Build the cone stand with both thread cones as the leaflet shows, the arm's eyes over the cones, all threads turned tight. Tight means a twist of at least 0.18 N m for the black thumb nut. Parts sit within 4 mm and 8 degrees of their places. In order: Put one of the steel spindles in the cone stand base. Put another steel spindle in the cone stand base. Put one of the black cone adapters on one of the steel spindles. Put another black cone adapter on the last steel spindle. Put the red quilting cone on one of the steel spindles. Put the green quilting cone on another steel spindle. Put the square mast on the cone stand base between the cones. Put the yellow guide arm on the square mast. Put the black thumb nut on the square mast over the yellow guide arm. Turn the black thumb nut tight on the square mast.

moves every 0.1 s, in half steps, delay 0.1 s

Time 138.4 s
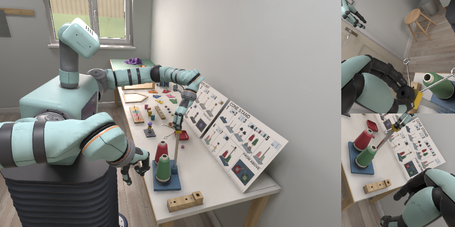C527 R484596346500600500567500574018t513518604i513561605m505537562e401550303 L516604429501600499542500591019t513477604i520445605m505445605e486573509

L494496503
hold
hold
hold
Lt500492498i499505499
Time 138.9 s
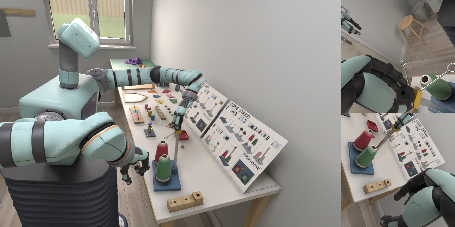C527 R484596346500600500567500574018t513518604i513561605m505537562e401550303 L516604429501600500546500589019t513477604i520445605m505445605e487573507

L498496500500496500500t500496499i500502499m500502499
L498496502500492500500t500501500i500499500m500499500
L496498503500482500500t500501500
L496498503500448500500t500502500i500498500m500498500
L499496504500414500500t500502500i500498500m500498500e476468553
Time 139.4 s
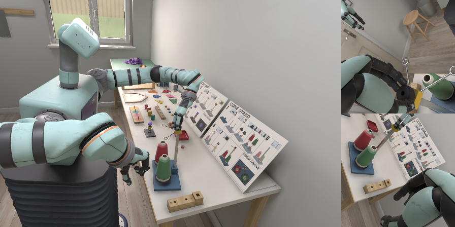C527 R484596346500600500567500574018t513518604i513561605m505537562e401550303 L516604429501600500533499594022t513479604i521444605m505443605e487573508

L497496505498400500500t500504500i500496500m500496500
L494496503498396500500i500496500m500496500
L496496501498396498500t500503500
L498496500498396498500m500498500
L498496500498396500500i499499500
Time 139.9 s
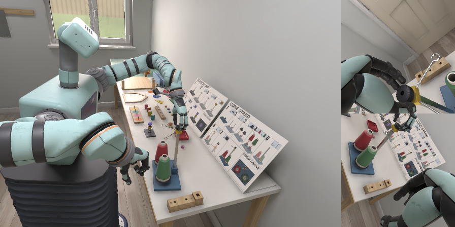C527 R484596346500600500567500574018t513518604i513561605m505537562e402550303 L516604429500600500434500575032t513483604i521439605m505438605e478554517

L498496500500396500500
L498496500500394498500
L498496502502394498500
L498496502502394498500
L498496502502394498500
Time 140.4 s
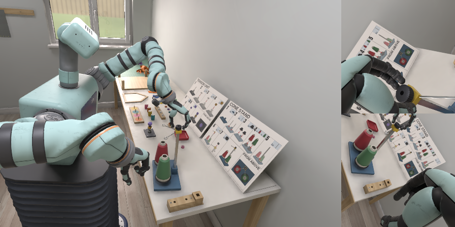C527 R484596346500600500567500574018t513518604i513561605m505537562e402550303 L516604429499600499401499484032t513483604i520438605m505438605e474534494

L498494502502394500500
L498494502502396500500
L498496502502396500500
L496496503502402500500
L496494501502440498500
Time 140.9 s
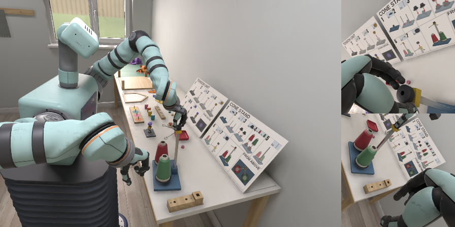C527 R484596346500600500567500574018t513518604i513561605m505537562e402550303 L516604429500600499452499412032t513483604i520438605m505438605e468529469

L498494500502480498500
L497496505
L497498505
hold
hold
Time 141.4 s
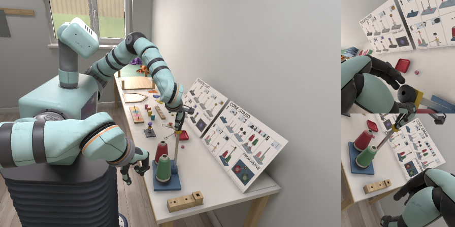C527 R484596346500600500567500574018t513518604i513561605m505537562e402550303 L516604429501600500468500405032t513483604i520438605m505438605e467530462

Lt500495500i500504500m500505500
L500498502500502500500
Li500504500m500505500
L499496504500502500500t500497500i500504500m500504500
L498496502500504500500i500501500m500501500
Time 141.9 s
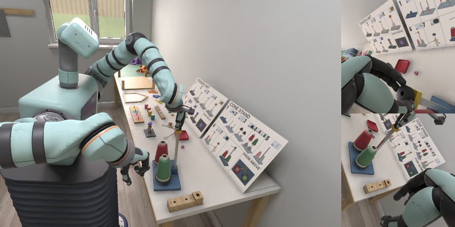C527 R484596346500600500567500574018t513518604i513561605m505537562e402550303 L516604429501600500467500406023t513479604i520442605m505443605e467530462

L498498502500514500500t500494499i500502500m500503499
L496498503500550500500t500495499m500502499
L496498503500586500500m500503499
L497498505500600500500t500495499i500503499
L497496505500604500500i500504499m500504499e531520612
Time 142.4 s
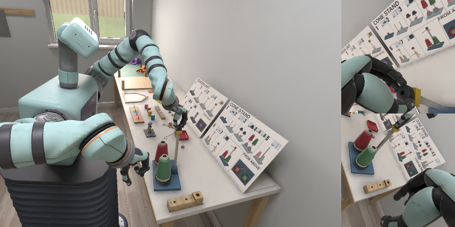C527 R484596346500600501567500574018t513518604i513561605m505537562e402550303 L516604429500600500421501439021t514477604i520444605m505444605e470528477

L498498502498604500500t499493499
L498498500498606500500t499492498i499504499m500504499
L498498502500606500500t499491498i499504499
L498498502500604500500m500505498
L498498502498604500500
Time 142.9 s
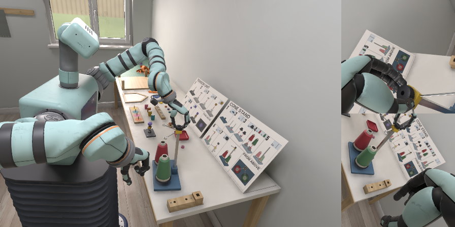C527 R484596346500600501567500574018t513518604i513561605m505537562e402550303 L516604429500600501406500535019t514476604i520444605m505444605e477543508

L499498504498604500500
L499498504498604500500
L500498502498606502500
L500498502500606502500
L498498500498606502500
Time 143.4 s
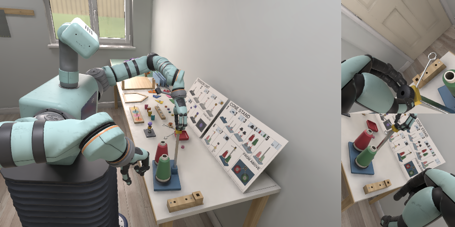C527 R484596346500600500567500574018t513518604i513561605m505537562e401550303 L516604429501600501480499598019t514476604i520444605m506445605e481564517

L498498500498606502500
L496498501498598502500
L496496499498560500500t498491498
L496496501500522500500
hold
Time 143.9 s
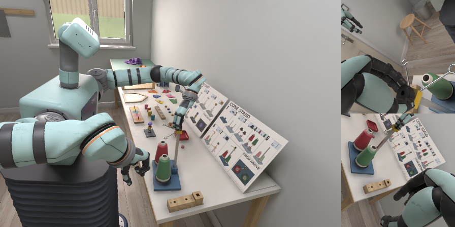C527 R484596346500600500567500574018t513518604i513561605m505537562e401550303 L516604429501600500546500589019t513476604i520444605m506445605e487573507

hold
hold
hold
Lt499496499i500502500m500502500
L498498500500496500500t501500500i500499500m500501500
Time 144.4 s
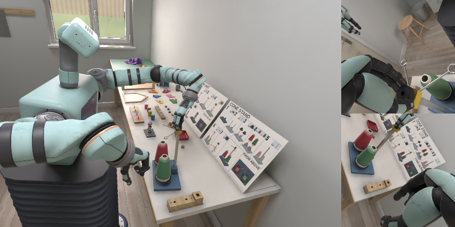C527 R484596346500600500567500574018t513518604i513561605m505537562e401550303 L516604429501600500546500589020t513477604i520444605m506444605e487572506

L496498501500492500500t500501500m500499500
L496496503500484500500t500501500i500498500m500498500
L498496502500448500500t500502500i500498500m500498500
L498498502500412500500t500503500i500497500m500497500e475470557
L497496505498400498500t500505500i500495500m500496500
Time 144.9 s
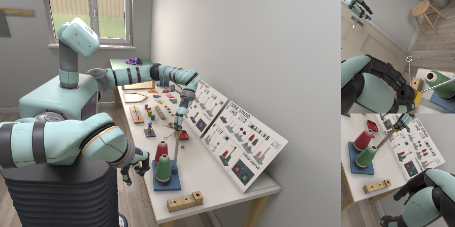C527 R484596346500600501567500574018t513518604i513561605m505537562e401550303 L516604429500600501517499599025t513479605i520442605m506442605e486571511

L496496503498398498500i500497500
L496496501498396498500
L496494501498396498500
L496494501498396500500
L498496500498394500500
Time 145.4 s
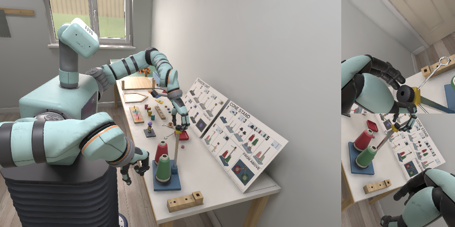C527 R484596346500600500567500574018t513518604i513561605m505537562e401550303 L516604429499600500427499568032t513483605i520438605m506438605e478553517

L500496500500394498500
L498496500502394498500
L498494502502394498500
L498494502502396498500
L498494502502396498500
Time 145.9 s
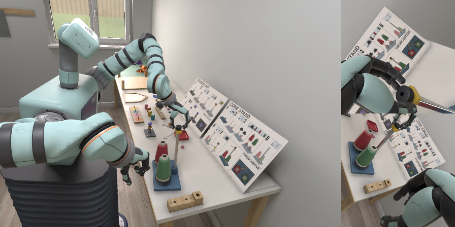C527 R484596346500600500567500574018t513518604i513561605m505537562e402550303 L516604429499600499404499474033t513483605i520438605m506438605e474534493

L498494502502394500500
L498496502502394500500
L496496501502402500500
L496494501502440500500
hold
